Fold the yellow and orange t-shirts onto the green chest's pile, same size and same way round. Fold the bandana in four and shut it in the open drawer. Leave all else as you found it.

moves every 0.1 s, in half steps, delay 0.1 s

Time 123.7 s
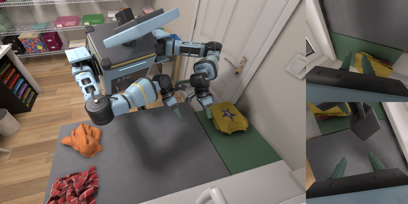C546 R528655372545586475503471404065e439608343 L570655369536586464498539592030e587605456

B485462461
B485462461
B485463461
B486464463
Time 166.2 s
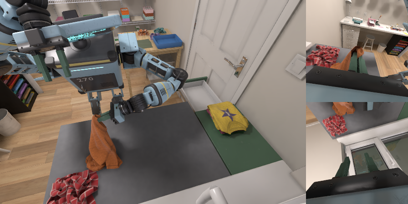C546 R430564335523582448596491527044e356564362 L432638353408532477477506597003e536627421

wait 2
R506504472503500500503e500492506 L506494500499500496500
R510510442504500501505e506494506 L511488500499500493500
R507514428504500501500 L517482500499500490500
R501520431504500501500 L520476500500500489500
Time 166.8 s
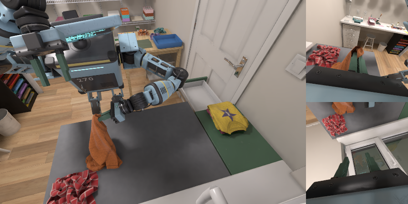C546 R432565327522583449596491527049e357564362 L434636353409535476477507597003e537624421

R486528444508504494500 L523470500499498484500
R472532458511510489500 L525466500496498479500
R457538472514512483500 L527462501496498476500
R452544483514514480503 L530458501496496476500e507448504
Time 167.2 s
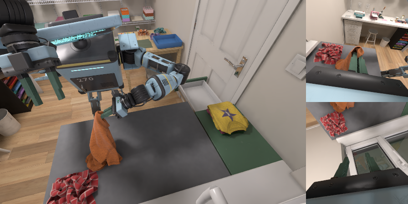C546 R428571316524586454596484522049e352570358 L439630353415546475478512597003e538616422

R448546490515514479500 L531454500494496477500e506448506
R446546495514514480503 L531454500494496477500
R446548500515514482500 L530454501496496479500
R449550506515514482500 L528456500496496479500
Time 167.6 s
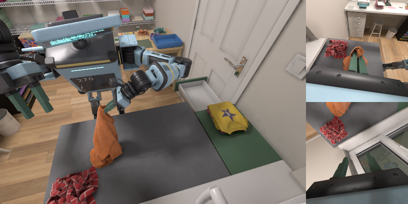C546 R418580314532586460595470511053e340578354 L445621353423557471477518596003e539608423

R455548509515514479500 L530456498494496477500
R459546513518514479503 L527456498494496475500
R469542514520514480500 L524460498496496476500
R477538517524512481500 L523464497496496479500
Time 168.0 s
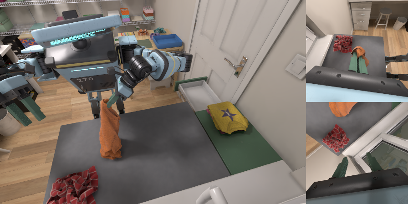C546 R408590316541585466589455496056e326589351 L451611353435568466478525594003e539600422

R485534518525512483500 L521468496496494482500
R485534518525510483504 L520468497496494484500e493468499
R483530520525510483500 L518470496496494484500e493464501
R482528518527512481500 L518470496494494483500e490470496
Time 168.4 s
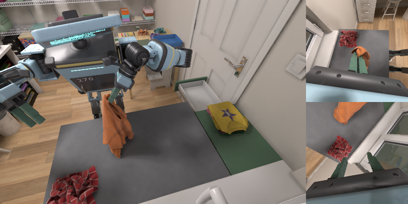C546 R403599320551583479581445477060e316600352 L457603352448576461478532592003e537591421

R486528517527512481500 L517472497496494482500e492472497
R486528517525510483504 L517474497497492483500
R487524516525510483500 L517474497496492484500
R489524514525510483500 L517474497494494483500
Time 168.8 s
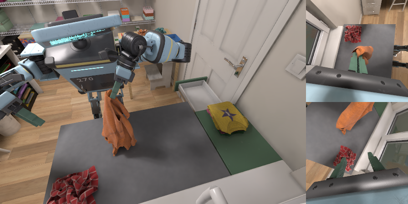C546 R401604324559580489571441462064e310606354 L460598352459580457478537590003e535587421

R490524513524510481500 L516476496496494482500
R490524513524512481504 L513478496496494482500
R493522510527512481500 L513478496497494483500
R496522510527510481500 L513476496496494484500
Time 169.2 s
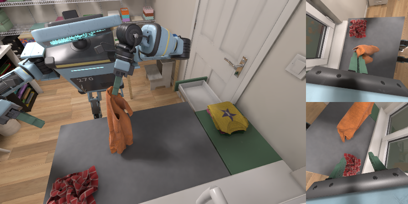C546 R398610327570571498558442443068e303616357 L464592351473584452479543588003e532580419

R499522507525510483500 L511478497496494484500
R500522506525510483503 L510480496494494483500
R503522506525508483500 L508482497499494484500
R503522506528506483500 L506480497501494487500
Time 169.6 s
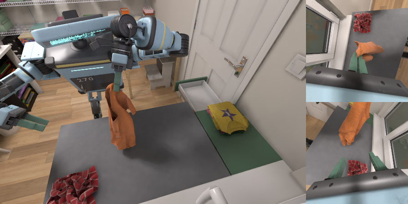C546 R398614328578563505547447430071e299621360 L466588350484585449480548586003e530576418

R506522506528506483500 L506480497501494490500
R507522507527506484503 L506482497501494490500
R510522510528504486500 L506484497501494490500
R510522510530504484500 L504482496501494490500
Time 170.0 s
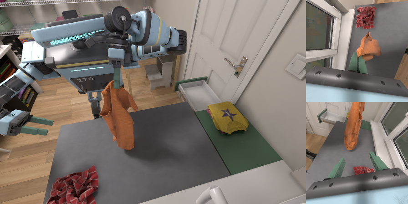C546 R399619330585551512537457418074e297628363 L467584350493586450481548586003e526572417

R511522511530504484500e490526516 L503484494501494490500
R513520513528504483503e493526516 L503484494501494490500
R514518511527504484500e497532514 L501484496501494490500
R516518513527504484500 L501486496501494490500
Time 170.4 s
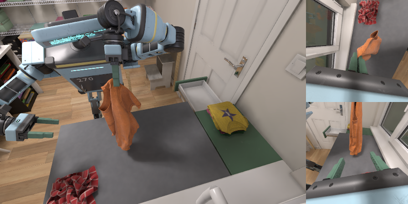C546 R402624332592535520529474408077e296636366 L468580349503587451480548585003e521567414

R517520511530504484500 L503488494503494489500
R518518510530506484500 L500486494503494489500
R518518510528506483500 L500488494501494490500
R518516510527504484503 L500490494500496492500
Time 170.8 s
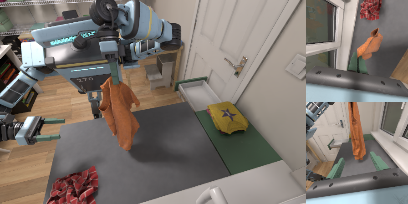C546 R405627334595522522524489404077e297641369 L468577348511588453480548585003e518564413

R514512506517502491500 L500494497500498494500
hold
hold
hold
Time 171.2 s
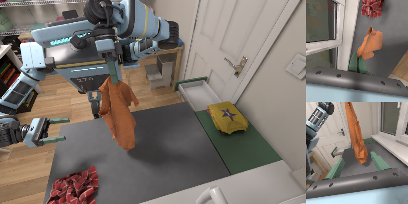C546 R408630336597512522522500402080e298646371 L468576347515587454481549585003e516563412

hold
hold
hold
hold
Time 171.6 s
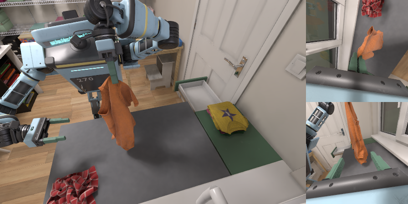C546 R408630336597512522522500402080e298646371 L468576347515587454481549585003e516563412

hold
hold
hold
hold
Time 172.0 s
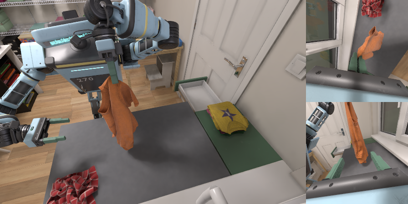C546 R408630336597512522522500402080e298646371 L468576347515587454481549585003e516563412

hold
hold
hold
hold
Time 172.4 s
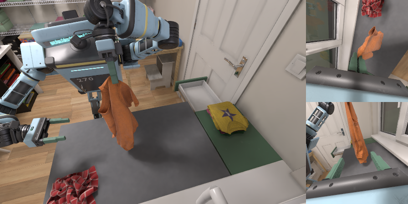C546 R408630336597512522522500402080e298646371 L468576347515587454481549585003e516563412

hold
hold
hold
hold
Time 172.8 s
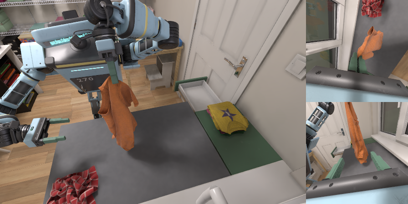C546 R408630336597512522522500402080e298646371 L468576347515587454481549585003e516563412

hold
hold
hold
R533500501500500503492
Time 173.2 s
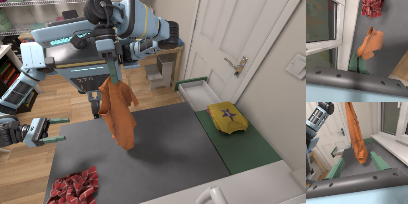C546 R408630336597512522522500402080e298646371 L468576347515587454481549585003e516563412

R565500502497500506484
R581500504497500508500
R579502502497500508491
R576502502497500508500
